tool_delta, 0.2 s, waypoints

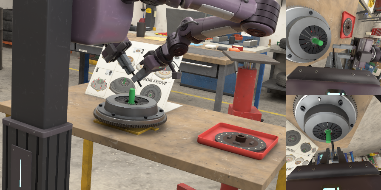R 8 311 1482, -59 70 39, -55 0 -83, 24. L -23 287 1496, 59 71 -38, 60 -70 -39, 5. Base. Camera 1296, 2 24 97, 100 -9 0

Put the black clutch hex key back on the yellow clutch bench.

R500500500500500500476 L500500500500500500495 B500500500
